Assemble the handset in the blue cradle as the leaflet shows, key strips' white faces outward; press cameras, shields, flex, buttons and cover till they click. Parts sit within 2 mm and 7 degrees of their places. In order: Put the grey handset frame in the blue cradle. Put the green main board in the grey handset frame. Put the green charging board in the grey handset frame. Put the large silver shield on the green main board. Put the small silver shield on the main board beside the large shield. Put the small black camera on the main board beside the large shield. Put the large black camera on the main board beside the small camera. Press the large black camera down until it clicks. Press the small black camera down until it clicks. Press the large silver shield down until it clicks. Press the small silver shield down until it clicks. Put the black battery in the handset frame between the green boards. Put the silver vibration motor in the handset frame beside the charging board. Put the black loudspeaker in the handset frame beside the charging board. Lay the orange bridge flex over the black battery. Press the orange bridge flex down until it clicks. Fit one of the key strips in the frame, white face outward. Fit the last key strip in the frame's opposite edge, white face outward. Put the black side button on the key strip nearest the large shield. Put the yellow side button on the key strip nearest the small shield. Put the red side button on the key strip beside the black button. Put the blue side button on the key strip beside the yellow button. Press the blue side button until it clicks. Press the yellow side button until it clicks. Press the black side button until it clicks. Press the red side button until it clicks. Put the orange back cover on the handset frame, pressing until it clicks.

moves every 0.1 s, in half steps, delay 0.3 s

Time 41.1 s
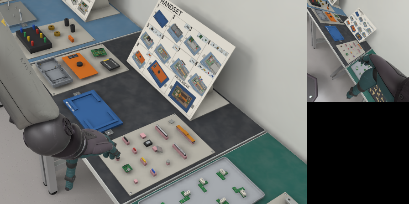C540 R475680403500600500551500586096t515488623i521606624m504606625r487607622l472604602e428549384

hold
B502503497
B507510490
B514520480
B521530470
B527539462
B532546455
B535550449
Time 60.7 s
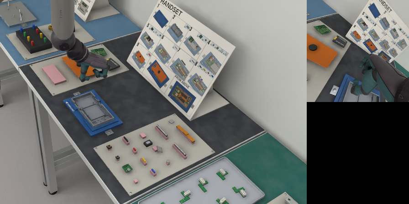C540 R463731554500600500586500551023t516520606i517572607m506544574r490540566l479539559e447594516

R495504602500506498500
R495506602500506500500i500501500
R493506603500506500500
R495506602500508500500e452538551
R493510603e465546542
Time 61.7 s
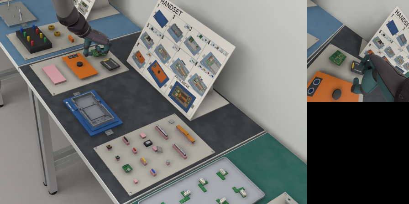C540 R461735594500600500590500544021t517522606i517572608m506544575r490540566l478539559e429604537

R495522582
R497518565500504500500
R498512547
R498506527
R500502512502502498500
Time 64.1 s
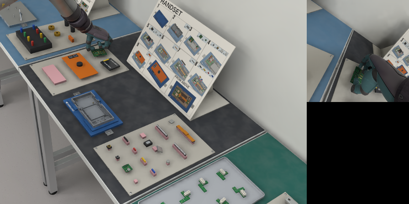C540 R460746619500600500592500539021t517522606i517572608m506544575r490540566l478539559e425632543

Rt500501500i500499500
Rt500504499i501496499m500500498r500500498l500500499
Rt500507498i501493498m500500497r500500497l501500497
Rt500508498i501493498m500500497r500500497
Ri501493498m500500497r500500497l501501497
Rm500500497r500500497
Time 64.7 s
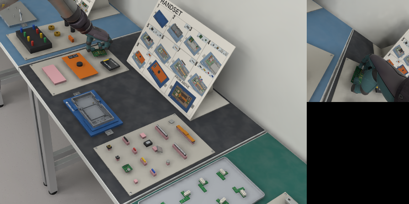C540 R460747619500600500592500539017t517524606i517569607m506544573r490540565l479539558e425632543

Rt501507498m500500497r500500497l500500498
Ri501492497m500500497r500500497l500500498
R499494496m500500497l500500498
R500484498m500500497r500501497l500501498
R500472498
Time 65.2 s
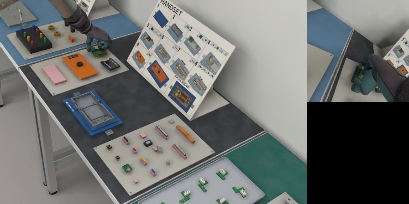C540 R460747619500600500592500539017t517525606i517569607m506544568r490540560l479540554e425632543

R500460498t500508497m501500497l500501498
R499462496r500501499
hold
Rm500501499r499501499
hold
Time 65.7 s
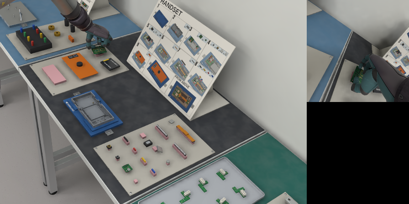C540 R460742619501600500592499539017t518525607i517569607m507544564r490541557l478541551e426628543

hold
R498492474500498502500
R497488446502496502500
R495484408504492501500e500416490
R494482379504490501500
R491484360504488501500
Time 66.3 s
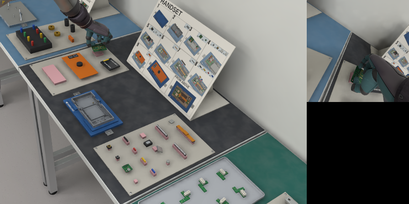C540 R460740618500600500592500539018t518525607i517569607m507545563r490542556l478542551e426626542

R491488349502490502500
R491494347503490504500e541440457
R491498347503488504500e573454437
R491500349505488503500
R487502352505486503500
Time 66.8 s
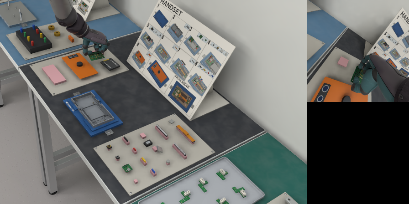C540 R458737593500600503589499546018t518525607i517569607m507545563r490542556l478542551e428605538

R488504354505486503500
R488508356505486503500
R488512358505488503500
R487516364505488503500
R489514386505490503500
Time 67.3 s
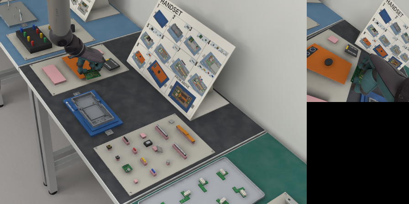C540 R457738566498600505585499552018t518525607i517569607m507545563r490542556l478542551e442601525

R491512412505492503500
R495508446
R497504472
hold
hold
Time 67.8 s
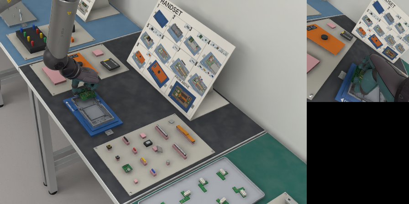C540 R455741540495600508581499559018t518525607i517569607m507545563r490542556l478542551e458605508

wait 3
R500500498
hold
Rt499508497r500501499
R500500498
hold
hold
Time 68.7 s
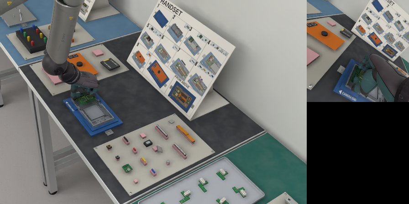C540 R455741538495600508580499560018t518525607i517569607m507545563r490542556l478542551e458606507

R500506498498500498500
R498512498
R498516498
R498516498
R500514500
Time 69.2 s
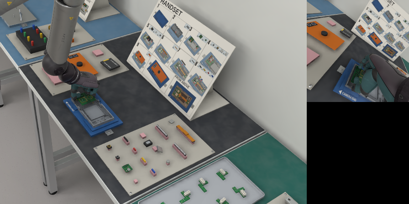C540 R455742538495600508580499560018t516525607i517569607m507545563r490543556l478542551e458606507

R500510500
hold
Rt500506498i501494498
Rt500502499i500498499
Rt500499500i500501500
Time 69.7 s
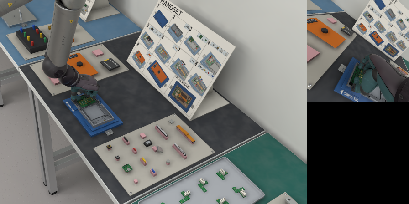C540 R455745538496600507580499560018t516525607i517569607m507545563r490543556l478542551e458609508

Rt500498500i500502500
hold
hold
hold
R500496498t500499500i500501500
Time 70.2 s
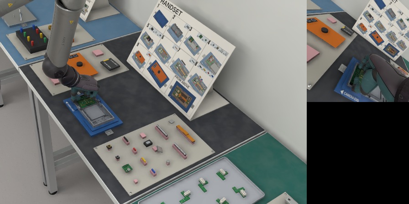C540 R455745538496600507580499560019t516523606i517570607m507545563r490543556l478542551e458609508

R500488498
R500474498495500497500
R498460498493500495500m500499505r500500503l500499504
R498454500489500494500m500498507r500499503l500499503
R498458500489500494500m500498507r500498507l501498506
R498470500491500495500m499500506r500499503l500500503
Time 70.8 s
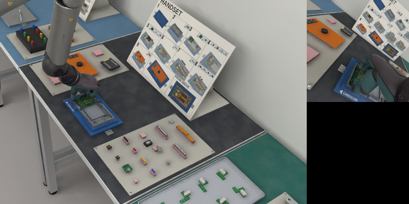C540 R455742538497600506580499560021t516522606i517571607m507544564r490543556l478541552e457606509

Rm499501504r500500502l500500503
Rm500501503r500500502
Rl501500502
Rm500500501r500500502
Rr500500502
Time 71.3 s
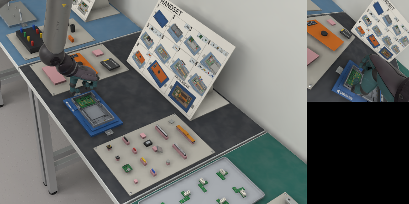C540 R455736538500600500580500560020t516522606i517572607m506543573r490541562l478540557e452599513

R506496487t500501500l500499501
R517492467e517494471
R532486438500502500500r500499501e529488444
R548482411e539482418
R557482391e544480399
R563484380500502500500
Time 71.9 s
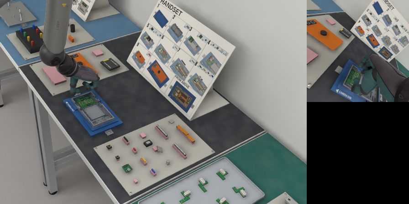C540 R456736535500600500580500560020t517523606i517572607m506543574r490541565l478539559e454598509

R564490374
R566496373
R566500373500502500500
R566504373
R566506373
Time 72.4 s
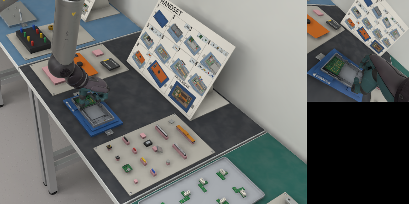C540 R468733514500600500581500558020t517523606i517572607m506543574r490540566l478539560e462595488

R566510373500502500500
R564512374
R564516376
R563522378500502500500
R561528380
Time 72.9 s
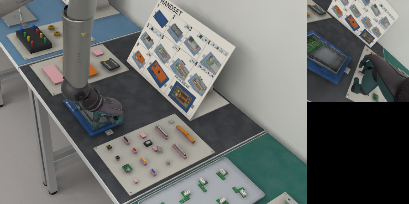C540 R482734488500600500582500558020t517523606i517572607m506543574r490540566l478539560e466595463

R553530394500502498500
R542524414500502498500
R529518442
R515508469
hold
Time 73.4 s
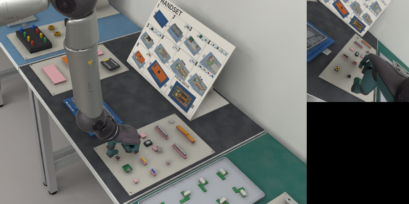C540 R495739465500600500582500557020t517523606i517572607m506543574r490540566l478539560e465601442

hold
hold
hold
hold
R496498503
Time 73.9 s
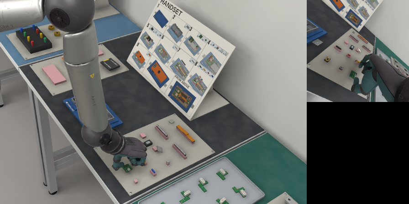C540 R498741459500600500583500556020t517523606i517572607m506543574r490540566l478539560e464603439

hold
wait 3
R496514501
R496528501
R496536501500498500500
R498532500
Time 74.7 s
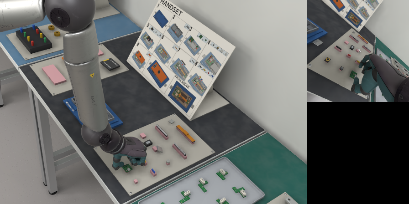C540 R498741460500600500583500556020t517523606i517572607m506543574r490540566l478539560e464603440

R498520500
hold
hold
hold
Rt501504500i500495500
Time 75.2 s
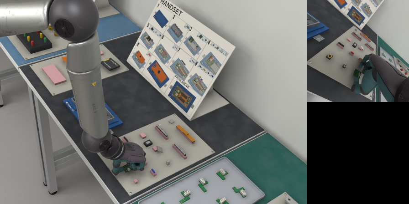C540 R497747460500600500582500557020t517523606i517572607m506543574r490540566l478539560e466608440

hold
Ri500495500
Rt500502500i500495500
Rt500502500i501495500
Rt500502500i500495500
Rt500503500i500495500
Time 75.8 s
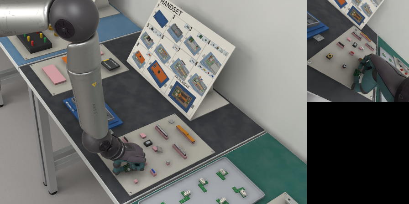C540 R497747460500600500582500557013t517527606i517566607m506543574r490540566l478539560e466609440

Rt500499500i500499500
Rt500502498i501497498m500500499r500501499l501500499
Rt500503498m500500497r500500497l501500497
Rt501505498i501496498
Rt500503499m500500497r500500497l501500497
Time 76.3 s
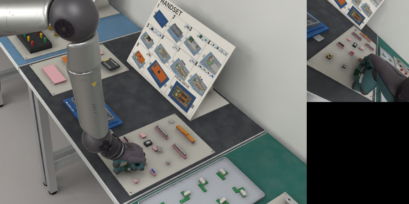C540 R497747460500600500582500557010t517528607i518562608m506543574r490540566l478539559e466608440

R498498500m500500497r500500497
R498490500m500500497r500500497l500500498
R498480500m500500497r500500497l500500498
R498466500
R498460498m500500497r500501498l500501498
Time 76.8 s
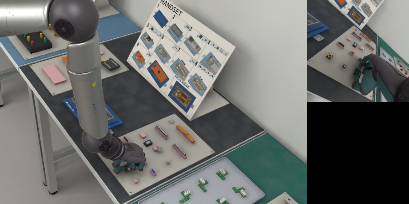C540 R497747460500600500582500557009t518529607i518563608m506543570r490540562l479539556e466608440

R496468501
hold
R498492500m500501499r500501499l500501499
hold
hold
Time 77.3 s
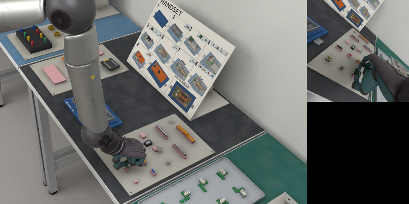C540 R497741460500600500582500557009t518529607i518563608m506544565r490541558l479540553e464603440

hold
R487494520502500502500
R475488545505500503500
R460482578509498505500
R450480602511498506500
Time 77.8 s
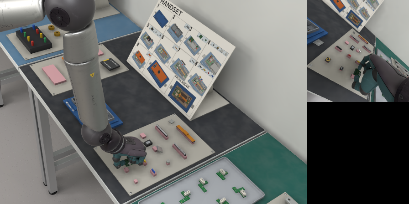C540 R497741460500600500582500557010t518529607i518563608m506544564r490541557l478541552e464602440

R441484617513496508500
R438488626514496510500
R436496626514496510500
R436502626514498510500
R438510624513498508500
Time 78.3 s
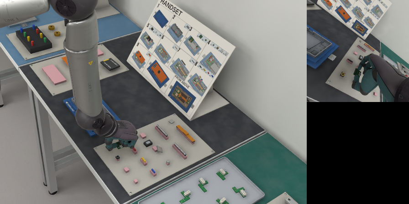C540 R488738480495600508581499558010t518529607i518563608m506544564r490541557l478541552e466600449

R443514617513498508500
R449516598511498506500
R462516575509498505500
R475510545
hold
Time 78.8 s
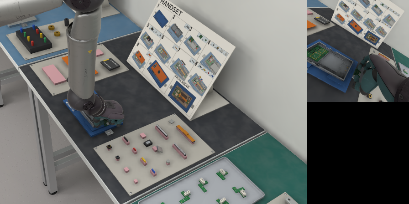C540 R476740505489598516580499560010t518529607i518563608m506544564r490541557l478541552e469604463

hold
hold
R498500500
hold
R498504500
R498512500
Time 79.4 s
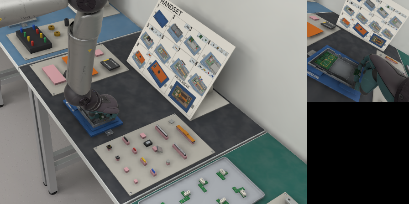C540 R473741511488597519580499560010t518529607i518563608m506544564r490541557l478541552e469606466

R496518501500500502500
R498518500
R498514500
R500510500
R498508500
hold
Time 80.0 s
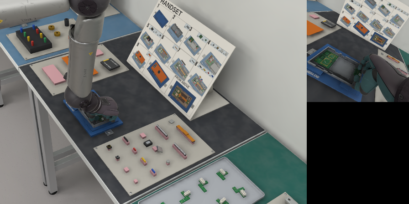C540 R473744511487597519580499560010t518529607i518563608m506544564r490541557l478541552e470609466

Rt499501500i500497499
R498500498t501500500i500499500
Rt500498500i500502500
Rt500495500i500505500
hold
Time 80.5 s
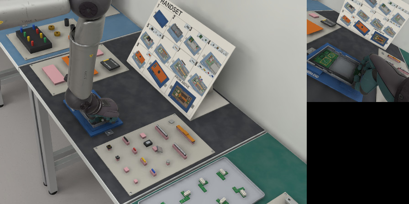C540 R473745511487597519580499560010t518529607i518563608m506544564r490541557l478541552e470610467

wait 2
Rt499499500
R498498500
R498494500t499499500
R498484500497500496500
R498474500493500493500m500500501r500500501l500500501
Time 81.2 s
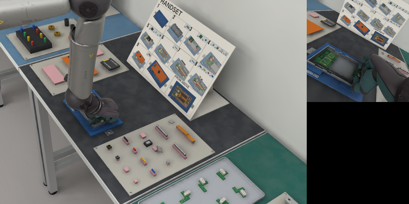C540 R473745511487597519580500560016t518525606i518568608m506544564r490541557l478541552e470610466

R496466503486500488500t500501500m500499505r500500503l500499504
R496462503477500484500i499500500m500499507r500499503l500499503
R495464505473500482500m500500506
R496470503475500484500m500500504r500500502l501499503
R496478503482500487500m500500503r500500502
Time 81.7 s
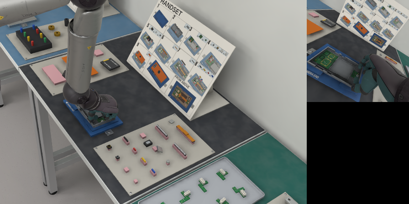C540 R473740511492599512580499560016t517525606i518568608m506543569r490541560l478540555e468604474

Rl501499503
Rr500500502l500500502
hold
Rr500500502l500500501
Rr500500502
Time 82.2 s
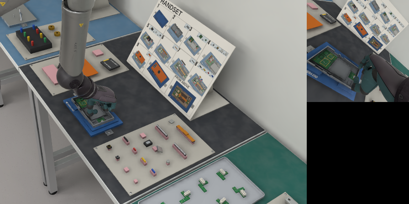C540 R472736511500600500580500560015t517526606i517568608m506543574r490541563l479539558e464598487

hold
hold
R500500498
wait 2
R505496495498508498500t500499500i500501500
R512494490498516498500
R522490484495530497500
R529488481495538497500
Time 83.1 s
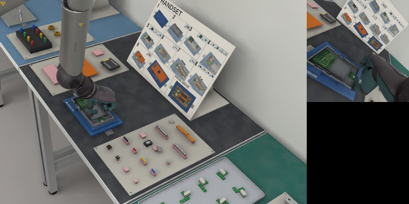C540 R473736511500600500581500559016t517525606i517568608m506543574r490541565l479539559e464598488

R533486480493544497500
R537486478491548497500
R537488478491548497500
R536490476491550497500
R537492478491548497500e474492549
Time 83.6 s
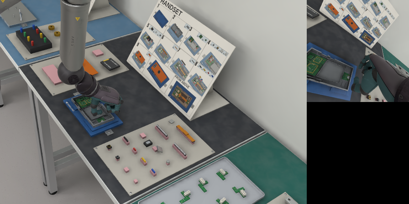C540 R479734507501600496593500537017t517525606i517569608m506543574r490541565l479539559e460595493

R537494478489548498500e472496551
R537496478489548498500e471500556
R537496478490548500500
R537498478490548500500
R537498478492548501500
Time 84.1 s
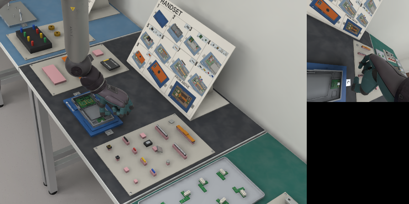C540 R487733502500599490600500504017t517525606i517569608m506543574r490541565l479539559e455594503

R539500477492548501500
R541500477492550501500
R541502479492548501500
R539502479492548501500
R538504475492548503500
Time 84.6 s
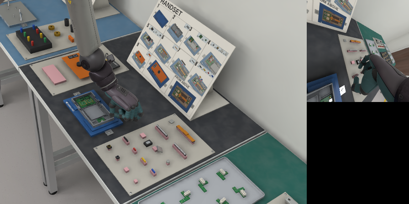C540 R493733498495599485596500474017t517525606i517569608m506543574r490541565l479539559e450595513

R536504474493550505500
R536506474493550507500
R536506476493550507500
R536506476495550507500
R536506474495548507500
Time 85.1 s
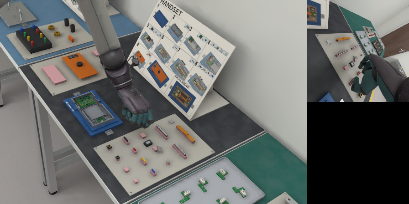C540 R502734493487598482580499440017t517525606i517569608m506543574r490541565l479539559e455600509

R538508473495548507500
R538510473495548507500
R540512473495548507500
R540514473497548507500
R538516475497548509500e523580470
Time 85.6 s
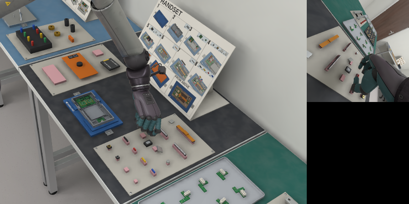C540 R510736489477596484555500417017t517525606i517569608m506543574r490541565l479539559e463609499

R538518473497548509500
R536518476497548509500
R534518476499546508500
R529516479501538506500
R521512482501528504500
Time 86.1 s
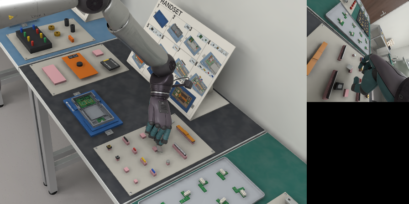C540 R518739484467594492524500403017t517525606i517569608m506543574r490541565l479539559e468625492

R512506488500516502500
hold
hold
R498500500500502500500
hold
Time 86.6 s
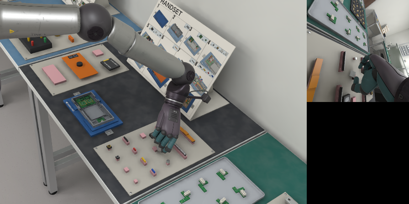C540 R522741481463593498505500400017t517525606i517569608m506543574r490541565l479539559e469639488

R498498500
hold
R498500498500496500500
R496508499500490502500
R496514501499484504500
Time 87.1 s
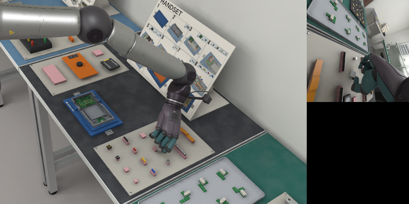C540 R522741481463593499505500400017t517525606i517569608m506543574r490541565l479539559e469640487

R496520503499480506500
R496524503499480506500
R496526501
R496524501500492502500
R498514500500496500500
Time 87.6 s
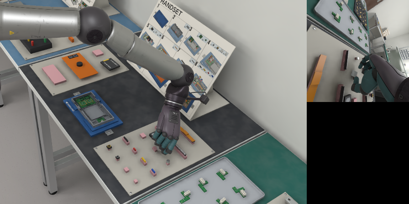C540 R522744481461592495513500401017t517525606i517569608m506543574r490541565l479539559e469641488

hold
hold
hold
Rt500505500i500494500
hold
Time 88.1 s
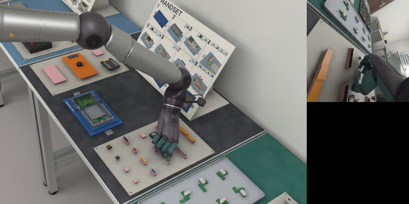C540 R522747481460591493518500402017t517525606i517569608m506543574r490541565l479539559e468645489

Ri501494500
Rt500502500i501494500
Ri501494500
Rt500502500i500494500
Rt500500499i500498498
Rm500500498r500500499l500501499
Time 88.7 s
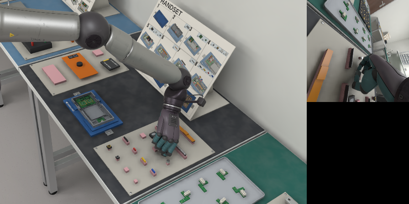C540 R522747481460591493518500402007t517530607i518561609m506543574r490541565l479539559e468645489

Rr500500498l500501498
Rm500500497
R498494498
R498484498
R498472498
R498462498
